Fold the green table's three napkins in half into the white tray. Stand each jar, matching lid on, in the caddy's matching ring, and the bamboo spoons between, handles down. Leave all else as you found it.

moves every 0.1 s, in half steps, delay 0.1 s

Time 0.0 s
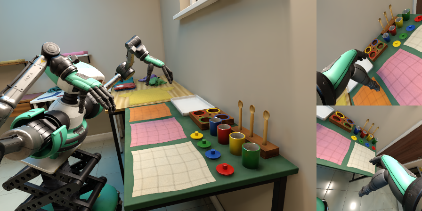C518 R443552404500600500599500487096t515488623i521606624m504606625r487607622l472604602e387553346 L496551483499600500401499512096t515512623i521394624m504394625r487393622l472396602e444541557

hold
E510502
E535508
E568515
E599522
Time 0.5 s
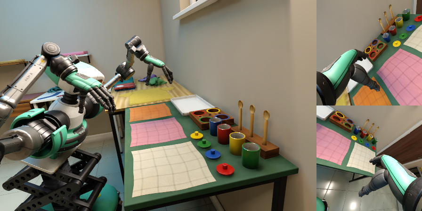C518 R443552404500600500599500487096t515488623i521606624m504606625r487607622l472604602e387553346 L496551483499600500401499512096t515512623i521394624m504394625r487393622l472396602e444541557

E616526
E616526
E596521
E563514
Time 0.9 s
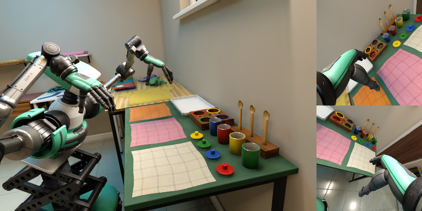C518 R443552404500600500599500487096t515488623i521606624m504606625r487607622l472604602e387553346 L496551483499600500401499512096t515512623i521394624m504394625r487393622l472396602e444541557

hold
hold
hold
hold
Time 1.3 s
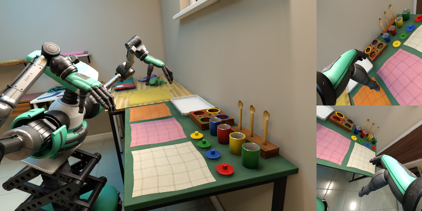C518 R443552404500600500599500487096t515488623i521606624m504606625r487607622l472604602e387553346 L496551483499600500401499512096t515512623i521394624m504394625r487393622l472396602e444541557

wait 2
E501500
E516506
E544518
E578533
E605545
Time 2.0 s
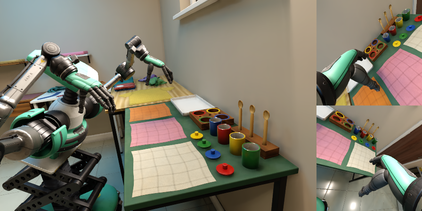C518 R442552404500600500599500487096t515488623i521606624m504606625r487607622l472604602e387553346 L496551483499600500401499512096t515512623i521394624m504394625r487393622l472396602e444541557

E618551
E612548
E587537
E553522
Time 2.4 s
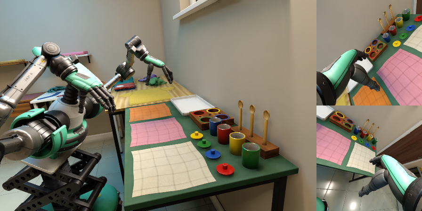C518 R443552404500600500599500487096t515488623i521606624m504606625r487607622l472604602e387553346 L496551483499600500401499512096t515512623i521394624m504394625r487393622l472396602e444541557

hold
hold
hold
hold
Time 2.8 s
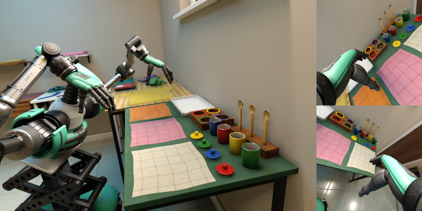C518 R443552404500600500599500487096t515488623i521606624m504606625r487607622l472604602e387553346 L496551483499600500401499512096t515512623i521394624m504394625r487393622l472396602e444541557

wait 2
E496499
E477492
E447481
E412468
E384458
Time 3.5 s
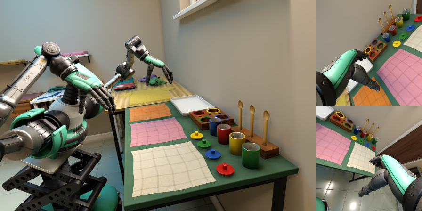C518 R443552404500600500599500487096t515488623i521606624m504606625r487607622l472604602e387553346 L496551483499600500401499512096t515512623i521394624m504394625r487393622l472396602e444541557

E368453
E369453
E387460
E419471
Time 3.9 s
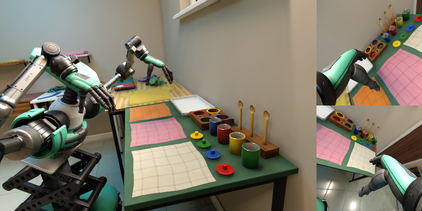C518 R442552404500600500599500487096t515488623i521606624m504606625r487607622l472604602e387553346 L496551483499600500401499512096t515512623i521394624m504394625r487393622l472396602e444541557

hold
hold
hold
hold
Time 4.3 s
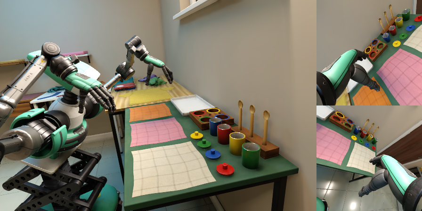C518 R443552404500600500599500487096t515488623i521606624m504606625r487607622l472604602e387553346 L496551483499600500401499512096t515512623i521394624m504394625r487393622l472396602e444541557

hold
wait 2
B501500504
B504502515
B508504532
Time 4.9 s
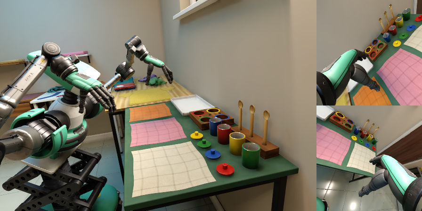C518 R443552405500600501599500488096t515488623i521606624m504606625r487607622l472604602e388553346 L496551484499600500401499511096t515512623i521394624m504394625r487393622l472396602e443541557

B512507549
B514508561
L501500504 B515509566
B515509565
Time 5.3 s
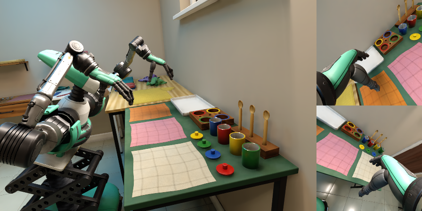C518 R458552423500600501600500503096t515488623i521606624m504606625r487607622l472604602e408553354 L499551509499600500400499496096t515512623i521394624m504394625r487393622l472396602e436541571

B514508559
R498498499 B511506547
B507504531
hold
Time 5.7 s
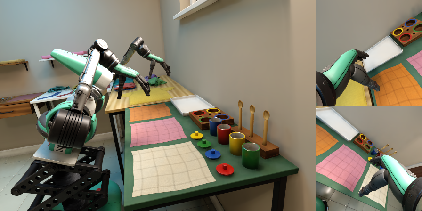C518 R470552444500600500598500519096t515488623i521606624m504606625r487607622l472604602e434553370 L497551536499600500402499481096t515512623i521394624m504394625r487393622l472396602e424541588

hold
hold
hold
hold
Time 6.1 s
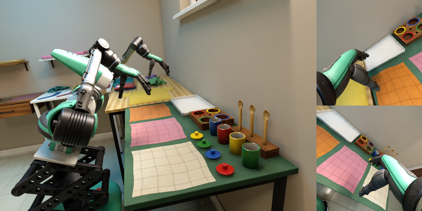C518 R470552445500600501598500520096t515488623i521606624m504606625r487607622l472604602e437553372 L496551536499600500402499480096t515512623i521394624m504394625r487393622l472396602e423541590

hold
hold
R500500500 Lm500501500r500501500
R504502506m500499500 L498502504
R509506518t500502501i500498501m500497500r500498500l500498501 L497504510t500498501i500502501m500502500r500502500l500502501
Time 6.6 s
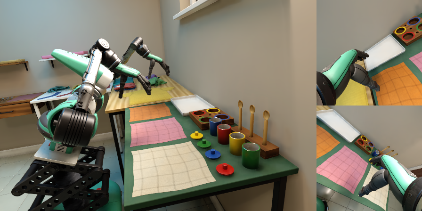C518 R471552445500600501598500520096t515488623i521606624m504606625r487607622l472604602e437553372 L496551537499600500402499480096t515512623i521394624m504394625r487393622l472396602e423541590

R517512533t500507502i500496501m500498500 L494510517t500493502i500504501r500502500
R524518547500502500500t500502501i500498501m500498500l500499501 L490514524500502500500t500498501i500502501m500502500r500502500
R529526559t500505501i500496501m500498500r500497500l500498501 L486520529t500495501i500504501m500502500r500503500l500502501
R530530566t500514503i500492502m500495501r500494500l500496502 L482522531500502500500t500486503i500509502m500505501r500505500l500503502
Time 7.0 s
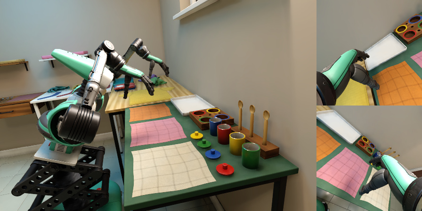C518 R475554451500600500598500519096t515492624i521602625m504604625r488605622l472603603e441551375 L495553540499600500402499480096t515508624i521398625m504396625r488396622l472398603e421543593

R527532567500502500500t500504500i500496500m500496500r500496500l500499501 L481526531t500496500i500504500m500505500l500501501
R524534565t500506501i500497500m500498500r500495500l500498501 L479530530500502500500t500494501i500502500m500502500r500505500l500503502
R518534562t500515501i500493501m500496500r500496500 L478532527t500485501i500507501m500504500l500504502
R514536562501502498500t500497499i500499500r500496500l500497501 L479534525500502500500t500503499i500502500r500504500l500503501
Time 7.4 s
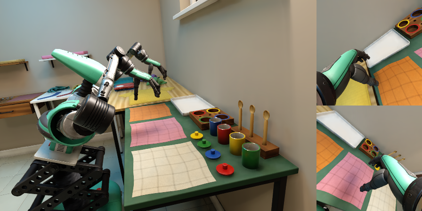C518 R482561465499600500598501518084t515499626i521597626m504600626r488599622l472598606e449548383 L492559547499600500402499481084t515501626i521403626m504401625r488401622l472400604e416548599

R510536561t500496498i500499499m500496500r500496500l500498501 L478536523500502500500t500504498m500505500r500504500l500503501
R508538562m500496500r500495500l500497501 L476536522i500498499m500504500r500505500l500502501
R502538559500502500500t500498499i500499499m500496500 L475538519500502500500t500502499i500501499m500504500r500504500l500503502e460520523
R499540557t500503500i500496500m500496500r500495500l500497501 L476540517t500497500m500505500r500505500l500506503
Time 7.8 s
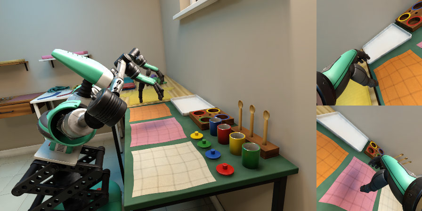C518 R485569478500600500599500517080t515500625i521594626m504595626r488594622l473594608e457547392 L488566552500600500402500483080t515500625i521406626m504405626r488406622l472404606e410553604

R495540556t500505500i500495500m500496500r500496500 L474540516500502500500t500495500i500503500m500505500r500504500l500502501
R491542556t500507500i500495500m500495500r500495500l500495501 L475542515t500493500i500504500m500505500r500505500l500504501
R487542554t500503500i500495500m500495500r500495500l500495501e519498547 L474546512t500496500i500504500m500505500r500505500l500505501
R484544552t500505500i500495500m500493500r500495500l500494500e515494547 L471548510t500495500i500506500m500505500r500505500
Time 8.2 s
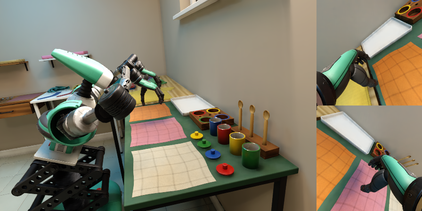C518 R485578490500600499599500516071t515504625i521589625m504590626r488588622l473590609e463546402 L483575556500600500401500484071t515496625i521409626m504411626r488412622l472408608e402558609

R478546549503502499500i500495500r500495500l500495500 L467552508m500505500r500505500l500506500
R475546548t500506500i500495500m500495500r500495500l500495500 L463554507t500494500i500506500m500505500r500505500l500505500
R474544543500500500500t500509500i500495500m500495500r500495500l500496500 L467552504t500497500m500505500r500505500l500504500
R475538537t500504500i500495500m500495500r500495500l500497500 L472546502t500496500i500504500m500505500r500505500l500504500
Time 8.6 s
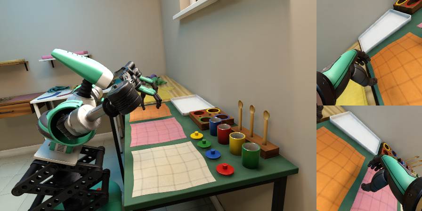C518 R482588501500600500599500515059t515509625i521583625m504583626r488582622l473583609e467546413 L476586558500600500401500484060t515491625i521415626m504417626r488418622l472417609e394564612

R481528526t500504500i500495500m500495500 L479534501t500496500i500505500m500505500
R488518516t500504500i500498500m500498500 L487520500
Rt501516498i500493499m500496499 L492508498t500496500i500504500
Rt500501500i500499500m500499500 Lt500494499i500503499m500502499
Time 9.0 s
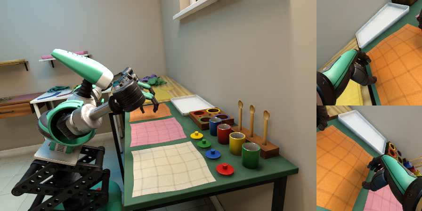C518 R478594508500600500599500516048t515515625i521578625m504578626r488577622l473580609e469547420 L471594559500600500401500484049t515486625i521421626m504423626r488423622l472420609e388567614

Rt500498500 Lt501485498i500508499m500504499
Lt500498500i500502500m500501500
R498500499 Lt500503500i500499500m500498500
Lt499507501
